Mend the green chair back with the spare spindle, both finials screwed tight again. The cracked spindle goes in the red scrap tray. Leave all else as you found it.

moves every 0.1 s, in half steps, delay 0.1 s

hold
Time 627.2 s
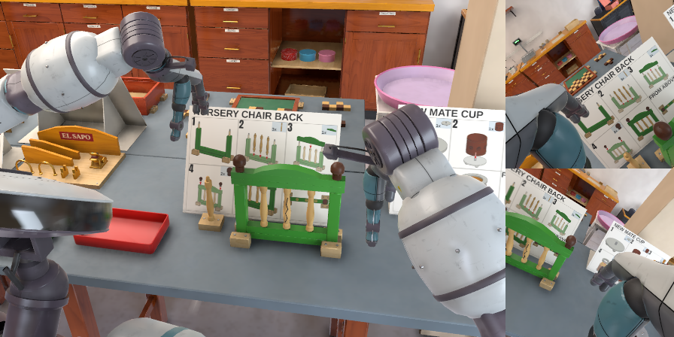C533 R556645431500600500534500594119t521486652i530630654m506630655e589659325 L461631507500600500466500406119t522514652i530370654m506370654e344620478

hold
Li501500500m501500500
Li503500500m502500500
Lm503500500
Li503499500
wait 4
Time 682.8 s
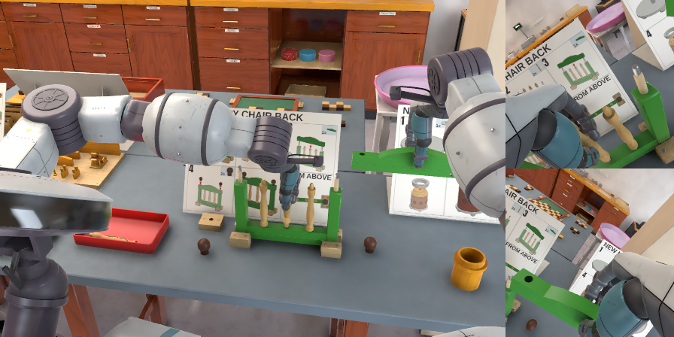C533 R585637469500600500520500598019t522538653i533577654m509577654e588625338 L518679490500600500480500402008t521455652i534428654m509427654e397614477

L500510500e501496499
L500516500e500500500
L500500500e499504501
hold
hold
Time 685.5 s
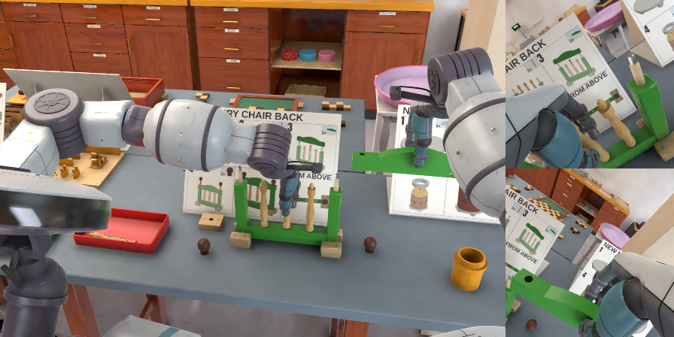C533 R585637469500600500520500598019t522538653i533577654m509577654e588624338 L518682490500600500479500402017t521460653i535423655m509422654e397616477

L500444500t500513500i499488500m500489500e503468492
L499414499t500511500i499490500m500490500e499450487
R494498500 L499396499t500507500m500494500e496450487
R474498507 L497384497e495448486
R447502516 L488392489e491446484
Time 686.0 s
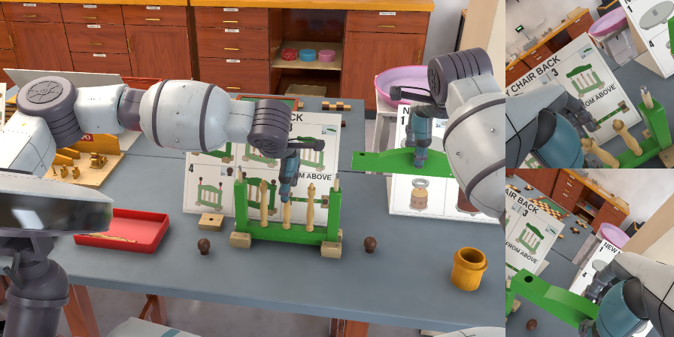C533 R584637470500600500520500598019t521538653i533577654m509577654e588624339 L518663490500600500480500402049t521476653i534407654m509407654e396605474

R419506527 L465418464499504501500e469454490
R401504533 L441448440500508500500e445468499
R389502536 L418478436500510500500e422482506
R386502535 L402500446499512501500e408492508
R389504536 L394512472499512501500
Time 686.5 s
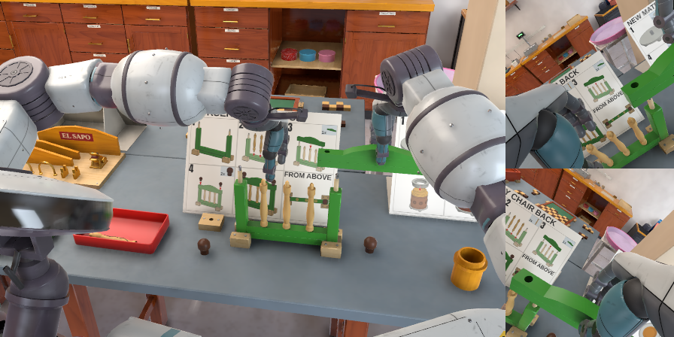C533 R561638477500600500520500598019t522538653i533577654m509577654e586621349 L504647478501600501475501403050t521477653i534407654m509407654e380597474

R392506536 L388518499499510501500
R391506534e480480561 L387522518499510501500e376528507
R391504534e477476564 L391528529497510503500e377532501
R391502534e474478567 L404548528497510503500e388540499
R398506533e473484565 L420574524499510501500e405554500
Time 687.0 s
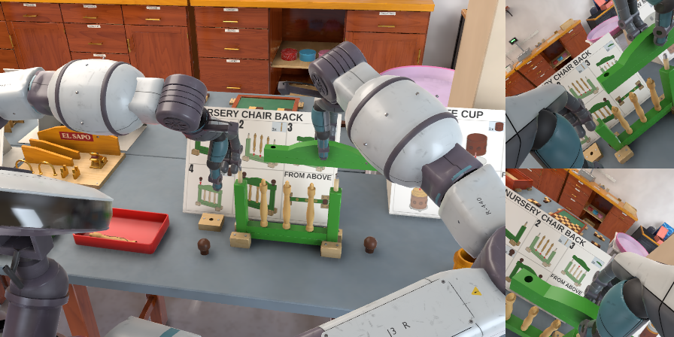C533 R532639486500600500520500598019t522538653i533577654m509577654e580617366 L476652480500600501465501406050t521477653i534407654m509407654e349605475

R428522525e481494547 L445596517500512500500e433560501
R458536514e492506524 L468608510499510501500e454562506
R486528505 L489612502499508501500e477564510
L499608499500508500500e491558511
Re501502499 L500590500e497546508
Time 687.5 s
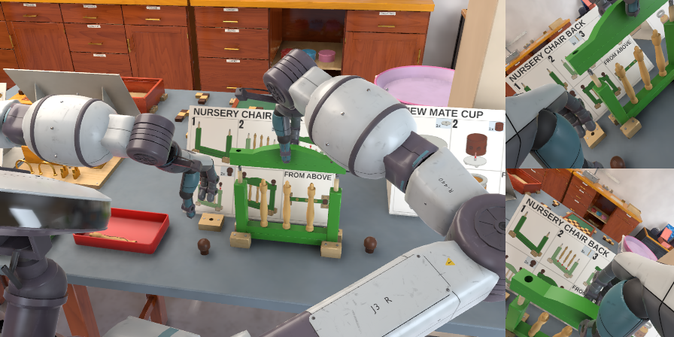C533 R518645491500600500520500598019t522538653i533577654m509577654e578616373 L465679483500600500457500410050t521477653i534407654m509407654e338621477

L497568500e500536506
L500534500
hold
L501498499
hold
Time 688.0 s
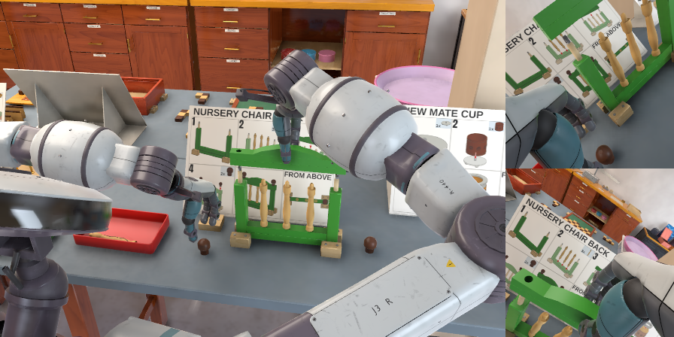C533 R518645491500600500520500598019t522538653i533577654m509577654e578617373 L465691483500600500456500410050t521477653i534407654m509407654e338626477

hold
hold
R500502500
R500506500 L500500500
R500510500499498499500
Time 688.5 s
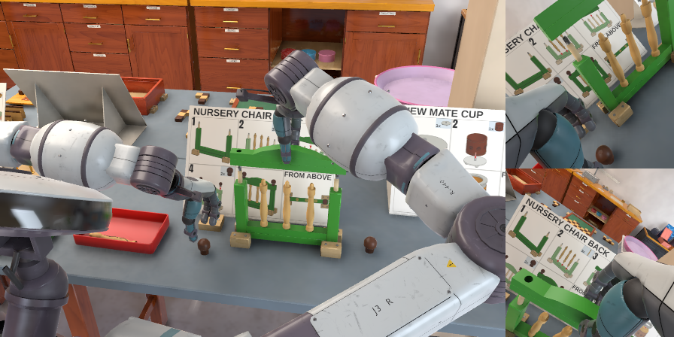C533 R518645491500600500520500598019t522538653i533577654m509577654e578617373 L465691483500600500456500410050t521477653i534407654m509407654e338626478

R500510500
R499510501500500500500
R500512500
R500512500 L500500500
R500510500
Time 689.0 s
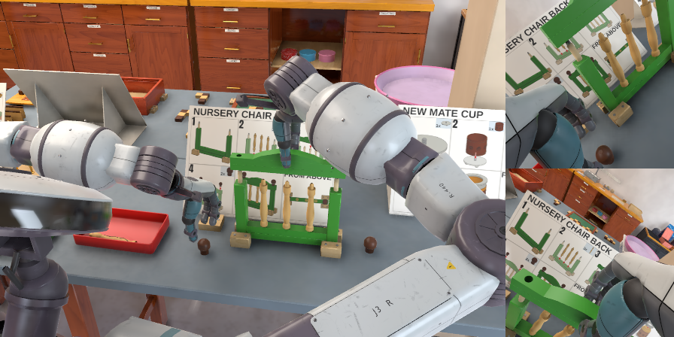C533 R518649491500600500519500598019t522538653i533577654m509577654e578619373 L465691483500600500456500410050t521477653i534407654m509407654e338626478

R500510500
R500510500
R500510500
R500510500e502498496
R500510500
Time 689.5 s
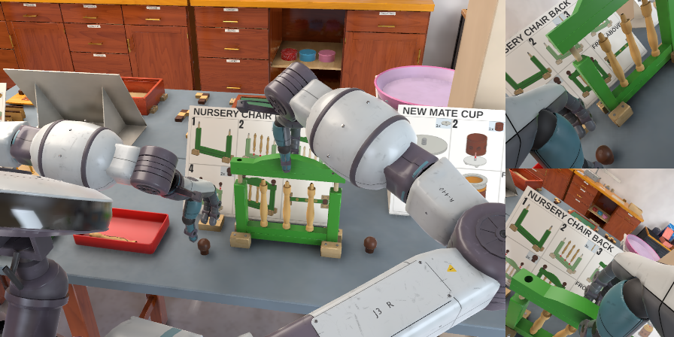C533 R518652491500600500519500598019t522538653i533577654m509577654e578620373 L465691483500600500456500410050t521477653i534407654m509407654e338626477

R499510499
R499512499
R500512500
R500510500
R500510500
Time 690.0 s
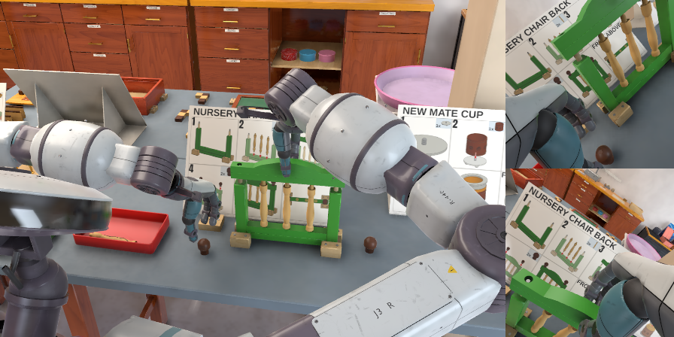C533 R518655491500600500519500598019t522538653i533577654m509577654e579621372 L465691483500600500456500410050t521477653i534407654m509407654e338626477

R500510500
R500512500
R500512500
R500510500
R500508500
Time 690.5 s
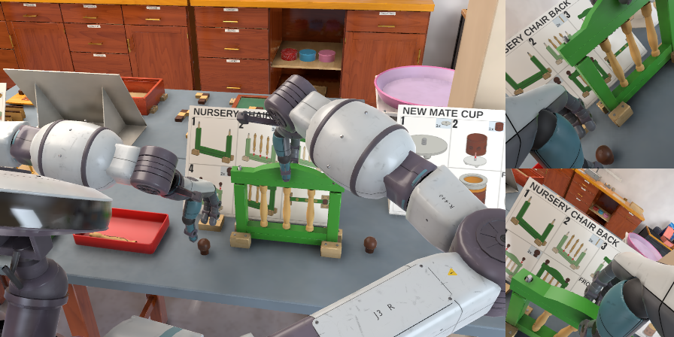C533 R518658491500600500519500598019t522538653i533577654m509577654e579622372 L465691483500600500456500410050t521477653i534407654m509407654e338626477

hold
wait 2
Rt501510498i500496499m500494498
R500502500500502500500t500501500i500500501m500499500
Rt500499500i500501500m500501500
R500502500500500500500
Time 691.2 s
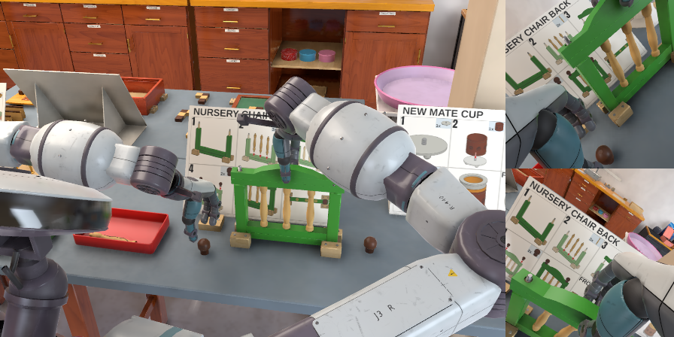C533 R518658491500600500520500598020t522537653i533577654m509577654e579622372 L465691483500600500456500410050t521477653i534407654m509407654e338626477

Rt500500499i500501499m500501499
R501496501t500499500i500502500m500501500
R500476500t500496500i500506500m500506500
R504450499t500491500i500510500m500510500e497478497
R522432494500496500500t500487500i500512501m500512501e499470487
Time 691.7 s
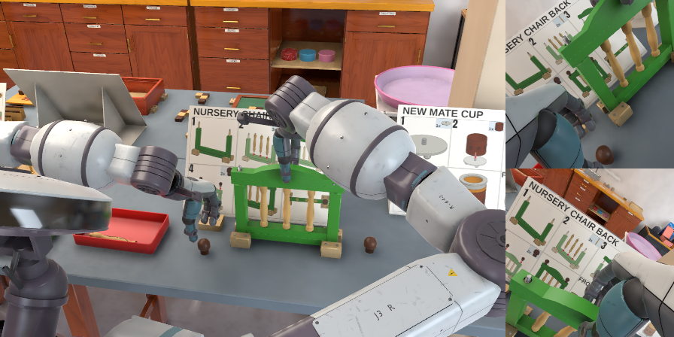C533 R518655491500600500520500598028t521533653i533582654m509581654e579620372 L465691483500600500456500410050t521477653i534407654m509407654e338626477

R544432489500490500500t500490500i500509501m500510501
R574454484500486500500t500495500
R599486481500482500500
R610500479500480500500i500501500e524524437
R609502477500480500500e521522440
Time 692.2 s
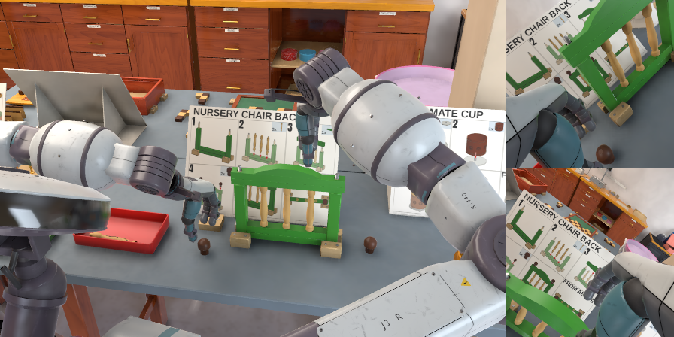C533 R535644487501600500508500600050t521523653i533592655m509593655e583621361 L465691483500600500456500410050t521477653i534407654m509407654e338626477

R606502477500480500500e517520450
R604508478500478500500e513520458
R597534479499476501500e512526462
R583560484500474500500
R560584489500474500500
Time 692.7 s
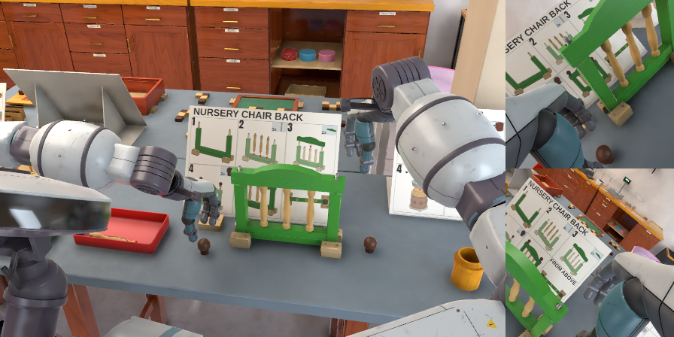C533 R562648481500600500487500599050t521523653i533593655m509593655e587628349 L465691482500600500456500410050t521477653i534407654m509407654e338626478

R537598493500476500500
R519606497500480500500e505536485
R507608499500484500500e503530489
R501606499500490500500
R499606499
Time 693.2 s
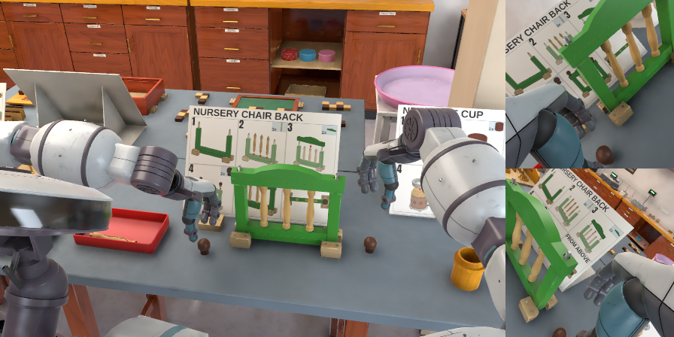C533 R570675480500600500469500595050t521523653i533593655m509593655e588638345 L465691483500600500456500410050t521477653i534407654m509407654e338626477

R500586500
R500562500
R500532500
hold
hold
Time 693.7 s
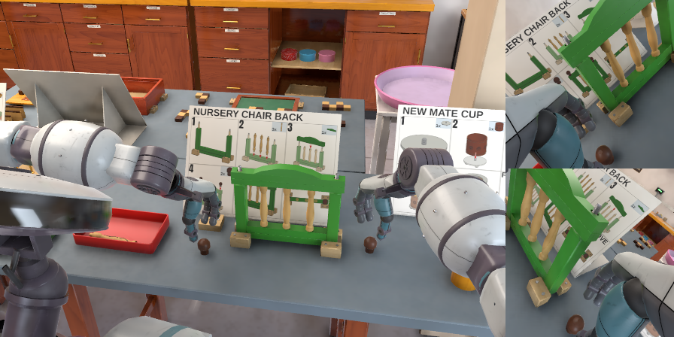C533 R570692480500600500468500595050t521523653i533593655m509593655e588643344 L465691483500600500456500410050t521477653i534407654m509407654e338626477

hold
hold
hold
R500526500t500503500i500496500m500496500e500502500 L501526501t500495500i500503500m500503500
R500552503t500507500i500493500m500493500e500510500 L501554501t500492500i500506500m500506500
R500566503t500510500i500490500m500490500e500516500 L501568501t500489500i500509500m500510500
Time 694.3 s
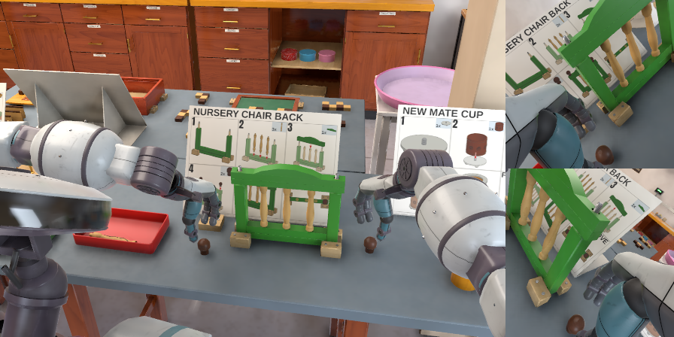C533 R569695480500600500468500595047t521524653i533591655m509591655e588644344 L465694483500600500456500410047t521475653i533408654m509408654e339628478

R500560503t500511500i500489500m500489500e500514500 L501560501t500489500i500510500m500511500
R500536500t500510500i500489500m500488500e500508497 L500534500t500490500i500511500m500511500
Rt500509501i500494500m500494500e500504497 L499512499t500491500i500510500m500506500
Rt500498500i500499499m500499499 Lt501497499i500500499m500501499
Rt501506498i499497499m500497498 Lt502488496i499502499m499503498
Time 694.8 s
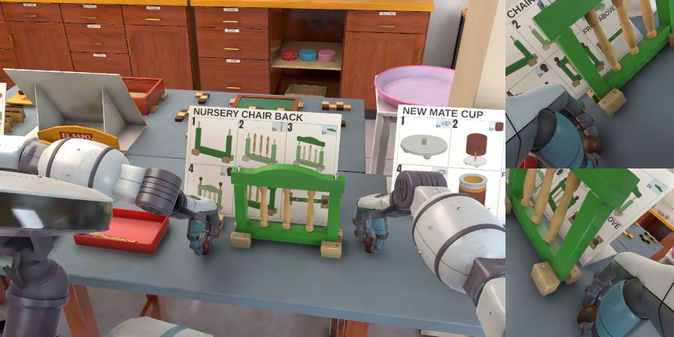C533 R569705480500600500468500595025t521534654i534579655m509579656e588646344 L465704483500600500455500410024t521465654i534420655m509420655e339633479

Rt501514495i499493497m500493496 Lt503481493i498505497m499507496
Rt502521493i499490497m499490496 L500500500500502500500t502482494i499508498
R500496500500502500500 L500496500t501482494i499511497m500511496
R500476500t501520494i499489497m499490496 L500474500t501483495
R500452500t501518495m500489496 L500448500
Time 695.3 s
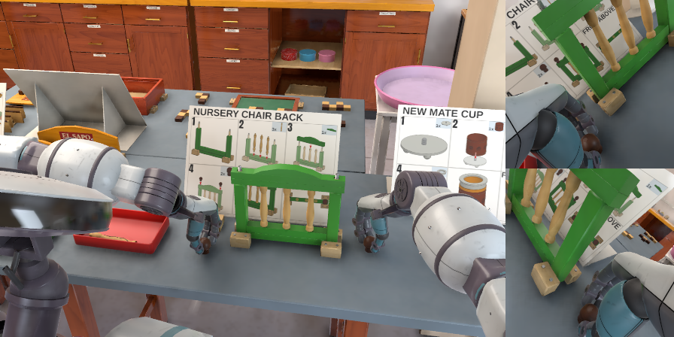C533 R569704480500600500469500595022t522537652i534578654m508579654e588646344 L465704483500600500455500411022t522461652i534419654m509420654e339632478

R500424500 L500420500e492454494
R499406499 L500404500e498442491
R499394499e498482504 L500392500e496440490
R499396499500502500500e498466507 L500390500e498444489
R500398500499504501500e497458508 L500390500499502501500e496446487
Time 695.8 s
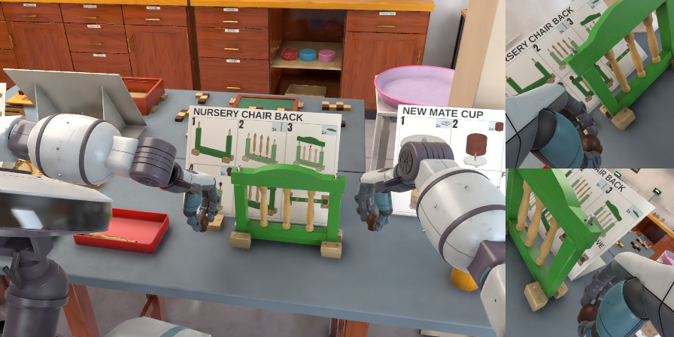C533 R569682480500600500469500595021t522536652i534577654m509578654e588639345 L465680483500600500455501411022t522462652i534419654m509421654e337619476

R500396500499508501500e497462511 L501394501499504501500e499450487
R499394501500508500500e496464514 L506390503500504500500e502448487
R491398502500508500500e494464517 L514396506500504500500e508454490
R469406507500510500500 L539412519500506500500e536460498
R444426510499512499500 L563436534500506500500e559472506
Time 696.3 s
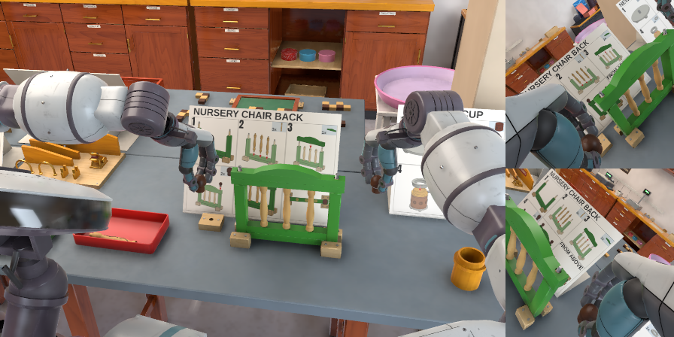C533 R568654481499600500476499597021t522536652i534576654m509578654e587630349 L467652484500600500452500412022t522462652i534419654m509421654e340606474

R423458516499512499500 L581466545500506500500e576486512
R413486520500510500500 L587490548500504500500e580496514
R423502516500506500500t501519495i498493498 L574506540e569500510
R441508510500504500500 L557510530501502499500
R469504504 L530506516t500482495m500509497
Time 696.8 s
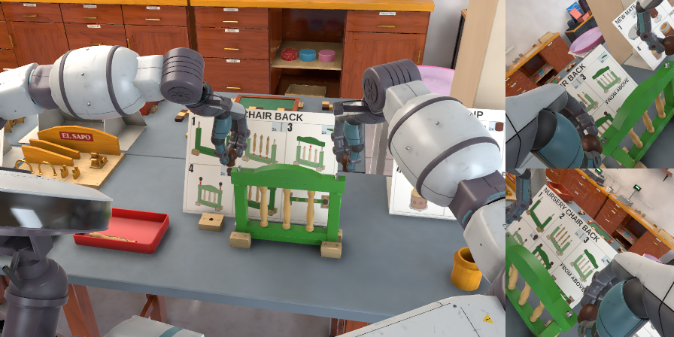C533 R549647485500600500484500599021t522536653i534576654m509579654e585626355 L487646494499600499448499414022t522462652i534419654m509421654e359604476

hold
hold
L497502500501500499500
R500502500
R501506499 L500504500
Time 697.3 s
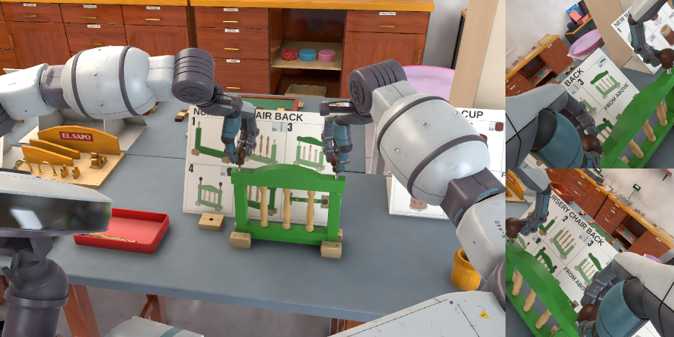C533 R546647485500600500485500599022t522536653i534577654m509578654e585626356 L489647496500600500448500415022t521462653i534420654m509420654e359605477

R500508497 L499508499
R500508497 L499510499
R499508499 L497510500
R499510499 L499508501
R500510500 L500508500
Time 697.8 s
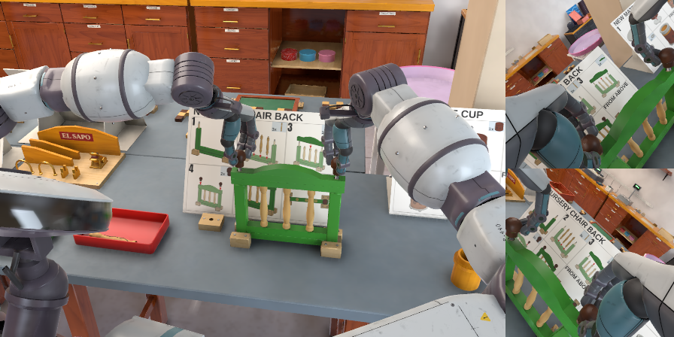C533 R546650484500600500485500599022t522536653i534577654m509578654e585627355 L489649496500600500448500415022t521462653i534420654m509420654e359606477

R500510500 L500510500
R500510500 L500510500
L500506500
hold
Rt501519494i498490497
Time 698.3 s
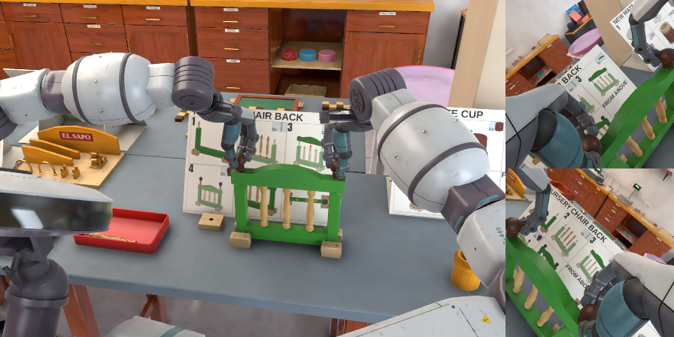C533 R546651484500600500485500599022t522536653i534578655m509579654e586627355 L489650496500600500448500415022t521463653i534420654m509421654e359607477

hold
R499502499500504500500 L499502501500504500500
R499504499500522500500 L499502501500528500500
R499504499500544500500e500484497 L499504501499554501500e466528504
R499504501499558499500 L497504503499570501500
R499504501497564500500 L497504503499578499500
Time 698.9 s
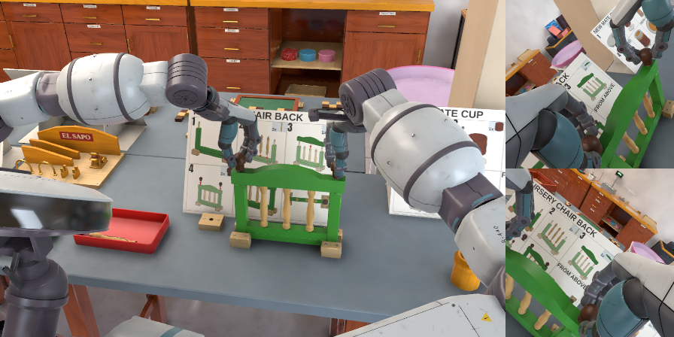C533 R546651484500600500512500599022t521537653i534578655m509579654e585625355 L489650496499600501423500436022t521462653i534420654m509420654e354612478

R499504501500568500500 L497502503499582499500
R499504501500568500500e487474533 L497502503499584499500e498552513
R499504501499568499500 L500500503497584500500e521566514
R499502501499574499500 L500496503497580500500e545572516
R499500501497584500500 L500492503497574500500
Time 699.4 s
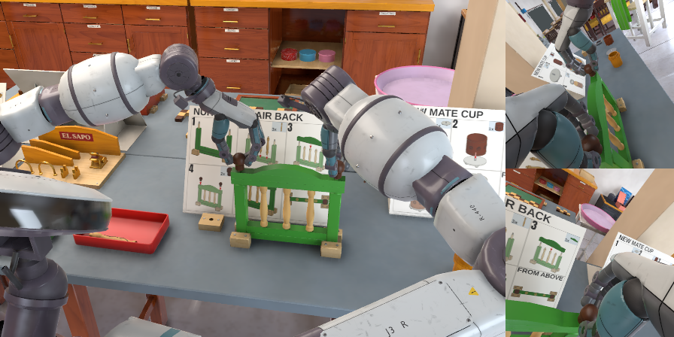C533 R546651485499600501568500573022t521536653i534577654m509579654e582619364 L489650496500600500400500505022t521462653i534420654m509420654e356628481

R499496501497580500500e467470571 L499490501500552500500
R499492501497568497500 L499490501500524500500
R497490500499544496500
R497490500499520499500
R499490499499506499500
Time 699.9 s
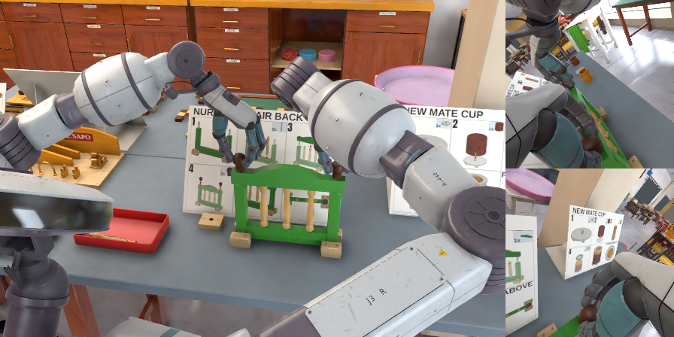C533 R546651485499600500595501532022t520536653i534577654m509579654e576615376 L489650496500600500404500529022t522462653i534419654m509420654e362632482

hold
Rt503519495m500490497 Lt501483495
R499492499t501509498i499496499m500495499 L499492499t500492498i499505499m500505498
R502496496500502500500t500499500i500501500m500500499 L501496499500500500500t500501500i499500500m500501500
R502498496m500501500 L501498499i500499500m500499500
R500500497500500500500 Li500499500
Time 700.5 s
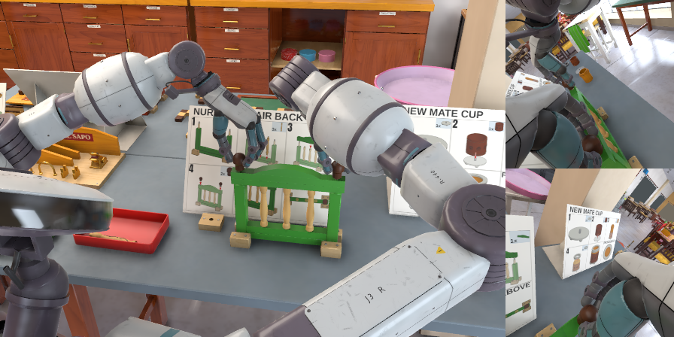C533 R546651485500600500595500531025t521534653i534579655m509580655e575615377 L489650496500600500404500529025t522464653i534418654m510420655e362632482

R501500499t500500499i500500499m500501500 Lt500500499i500499500m500498500
Rt500499500i500501500m500502500 Lt500501500i500498500m500498500
R501500499500488500500t500495500i500506500m500506499 L501500499500484500500t500505500i500495500m500494500
R499500499500464500500t500490500i499512500m500509499 L500500497500456500500t500511500i500491500m500492500
R500500497500446500500t501488501i499513500m500511500e524512449 L500498497500432500500t500514500i500489500m500490500e454466491
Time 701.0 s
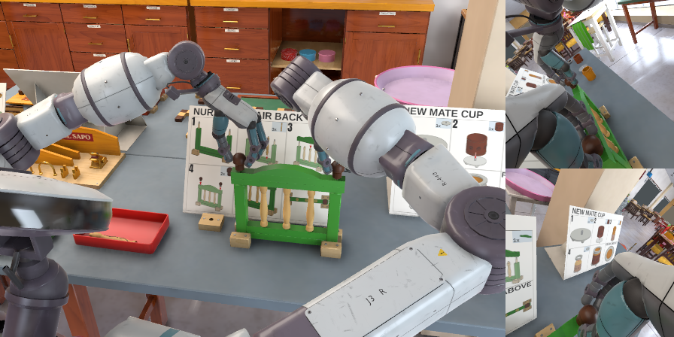C533 R546651485500600500591500542036t520529653i534585655m509585654e577616374 L490650496500600500401500515036t522469653i534413654m510414655e359631482

R500500497501436501500t501488500i500512500m500511500 L500496497500420500500t500513500i500488500m500489500
R500500497501430501500i500509500m500509500 L500498497500416500500i500491500m500491500
R501504499501428501500t500496500i500505500m500506500e524520440 L500502497503414500500i500496500e488446489
R503502500501430501500 L500500500503414500500e511470498
R501500499501426501500 L500498500501418499500e537508505
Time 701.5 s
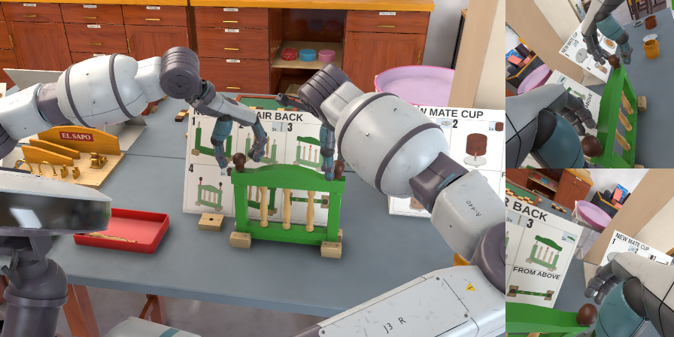C533 R546651484501600499549500587060t521517653i533598654m509598654e583620360 L489650496500600500418500443060t522482653i534401654m510402655e355619480

R500502500500418503500 L501502499500424500500e548516508
R501500501501418504500 L502500514501442501500
R503500500503430503500 L505496541503470503500
R492498512503452503500 L509494557
R473496535500476503500 L511496554
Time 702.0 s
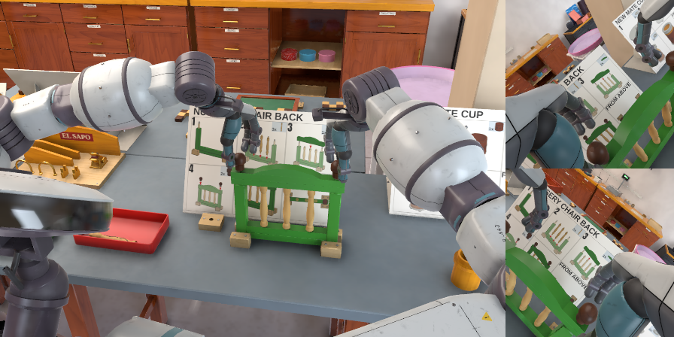C533 R546650485500600500488500599061t521517653i533598654m509598654e585626355 L491649502500600499448499415065t521486653i534401655m510402655e363621481

R465498551 L518500543e520498501
R473498551e484486547 L527502532501500499500t502490500e527494500
R492500545 L536502516t505489500e530496500
R509498540t498506500 L540498496t507490500e531492499
R521504529t494508499 L535502479t508494501
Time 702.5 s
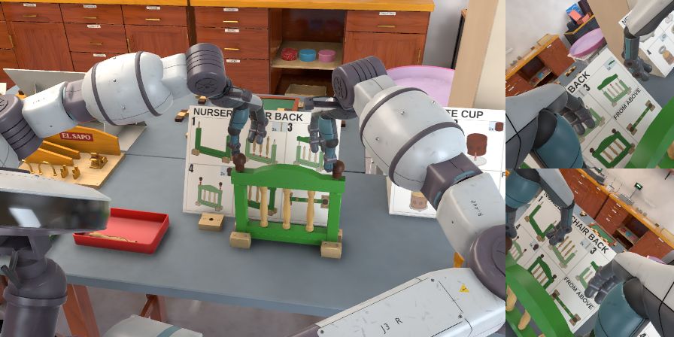C533 R540650497499600499485501599064t528513654i533598654m509598654e581624367 L496649510500600500447500415056t516478652i534401655m510402655e369620481

R532502520t491507499 L524502467t509500501
R542504505t488505499 L507506464t507504501
R542504489t487499500 L493504463t505509501
R530502473t490494500 L479504468t502514502
R515500462t494491501 L467502479t497518502
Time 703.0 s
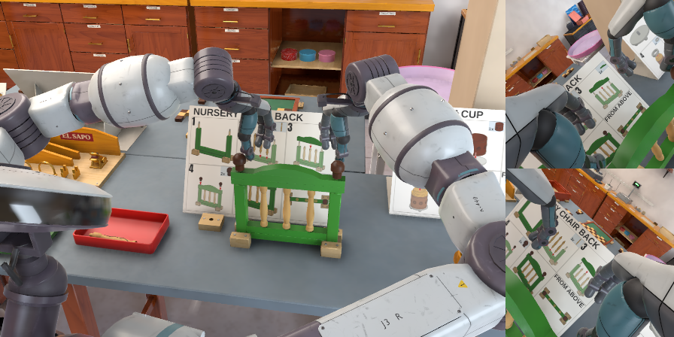C533 R549650497499600499486501599052t517526652i533598654m509598654e582624366 L498649502500600500448500415049t531471652i534401655m510402655e370620481

R498498462t499490501 L460502498t493518501
R482500468t502492501 L465502518t490513500
R471502483t504495500 L477504531t488506499
R467504500t506498500 L492504539t488498499e492498500
R470502514500500500500t508502500 L509504537t491492499
